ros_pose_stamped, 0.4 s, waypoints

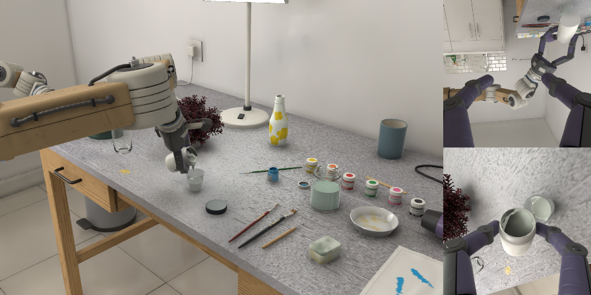R 595 -131 83, 49 27 -83, -61 -57 -55, 40, tips 0 -28 145, 0 28 145. L 432 52 163, 8 -97 -21, 100 9 0, 64, tips 0 41 146, 0 -40 147. Camera -81 -949 589, 63 65 -42, 71 -70 -1
right_pose: {position: {x: 0.5949, y: -0.1308, z: 0.0829}, orientation: {x: -0.870, y: 0.396, z: -0.176, w: 0.236}}
right_gripper: {position: 0.0396}
right_thumb: {thumb_x: 0.0000, thumb_y: -0.0281, thumb_z: 0.1452}
right_index: {index_x: 0.0000, index_y: 0.0281, index_z: 0.1455}
left_pose: {position: {x: 0.4319, y: 0.0522, z: 0.1631}, orientation: {x: 0.525, y: 0.573, z: -0.426, w: 0.463}}
left_gripper: {position: 0.0641}
left_thumb: {thumb_x: 0.0000, thumb_y: 0.0409, thumb_z: 0.1456}
left_index: {index_x: 0.0000, index_y: -0.0399, index_z: 0.1467}

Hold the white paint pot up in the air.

right_pose: {position: {x: 0.5937, y: -0.1281, z: 0.0907}, orientation: {x: -0.885, y: 0.350, z: -0.280, w: 0.126}}
right_gripper: {position: 0.0251}
right_thumb: {thumb_x: 0.0000, thumb_y: -0.0026, thumb_z: 0.1361}
right_index: {index_x: 0.0000, index_y: -0.0082, index_z: 0.1305}
left_pose: {position: {x: 0.4319, y: 0.0527, z: 0.1630}, orientation: {x: 0.525, y: 0.573, z: -0.426, w: 0.463}}
left_gripper: {position: 0.0645}
left_index: {index_x: 0.0000, index_y: -0.0399, index_z: 0.1468}
